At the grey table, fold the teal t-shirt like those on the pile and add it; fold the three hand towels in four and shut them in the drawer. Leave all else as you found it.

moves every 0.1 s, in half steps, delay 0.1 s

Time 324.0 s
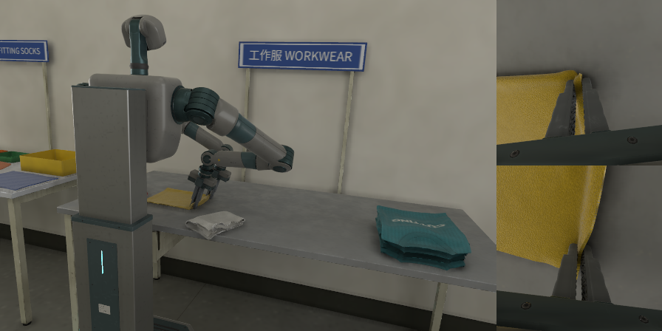C513 R439643641470595510590532469007e537570603 L454643682470595510590532470011e400538676

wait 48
R503496497499500498500 L500498500499500498500
R510490493499500496500 L508492498499500496500
R524486491498500494500 L521488494498500494500
R534486488498500494500 L532486488498500492500
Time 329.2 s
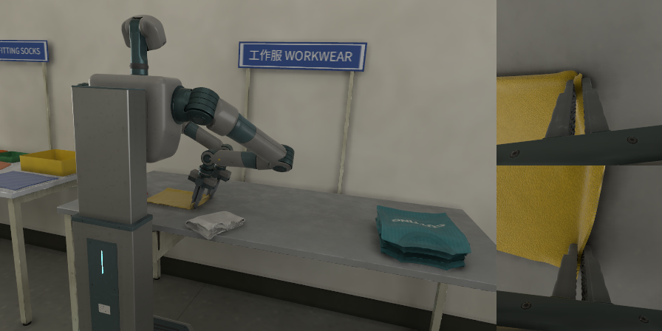C513 R441642641472595510590530469007e538569603 L455643682471595509590530470011e400537676

R541490483498500492500 L543488483498500492500e524498484
R547492482498500492500 L547492482498500492500
R551496481498500492500 L551494482500500492500
R553496482498500492500 L552496484500500492500
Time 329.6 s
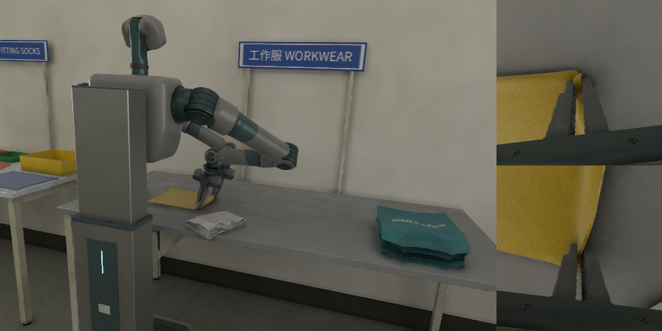C513 R449641638475597509591526469007e542566599 L463641679475596508592526470011e404537673

R551498482496500493500 L551496482500500492500
R547498484e527472477 L549496483498500492500
R542498485498500494500 L542498485
R534496488498500494500 L532498488498500494500
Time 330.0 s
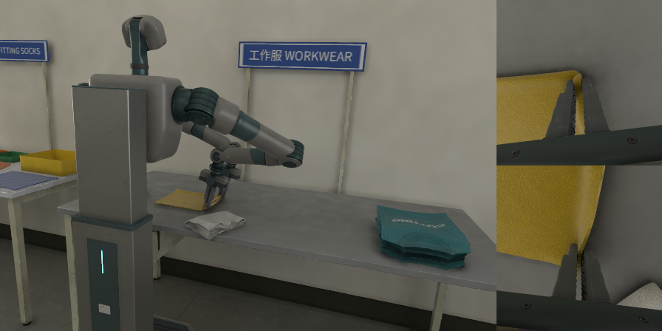C513 R457641635479597507592523468007e547562595 L472641677479597507593523469011e409539669

R517492493 L517492493
R503484497499500496500 L503484497500500494500
R492476500498500494500 L494476500
R487470504 L487470504498500494500e483474520
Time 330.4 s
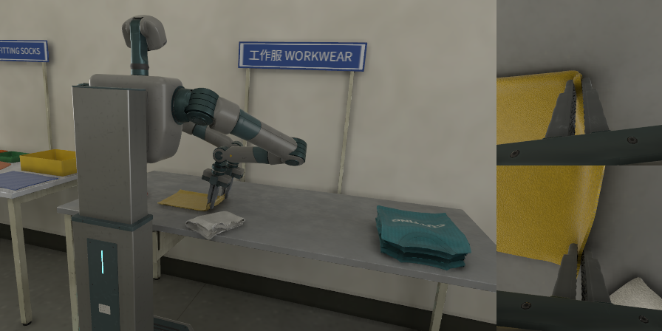C513 R460639635481598507593520468007e548560595 L474639676481598507593520469011e408538670

R485466505498500494500 L483466505e479472521
R480464504498500494500 L481462506496500495500
R478462504498500492500 L478460504496500493500
R475460508498500492500 L475458508498500492500
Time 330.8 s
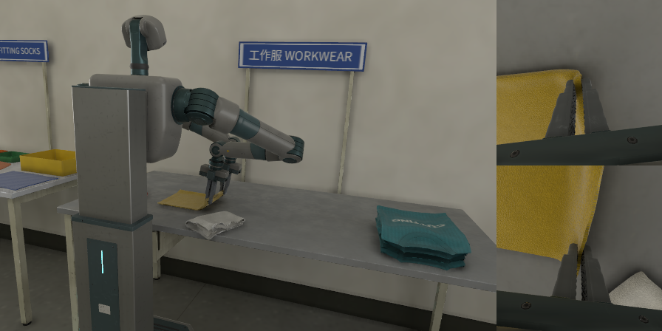C513 R457633636484599506593517468007e545559600 L471633677484599505594516469011e403533675

R471460507495500491500 L471458507498500492500
R467460508495500491500 L467460508498500492500
R465462508497500489500 L464462511495500491500
R462464512496498487500 L460464512495500489500
